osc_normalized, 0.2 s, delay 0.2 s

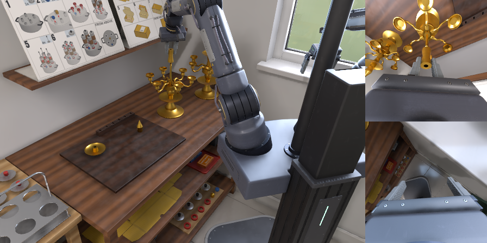R 307 -271 304, 25 -5 -97, -17 -99 0, 110. L 593 310 325, 34 1 -94, -3 100 0, 26. Base. Camera -704 604 799, 81 -23 -54, -25 -97 3

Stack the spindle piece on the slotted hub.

[0.000, 0.000, 0.000, 0.000, 0.000, 0.000, -1.00, 0.002, -0.005, -0.088, 0.000, 0.000, 0.000, 1.00, 0.000, 0.000, 0.000]
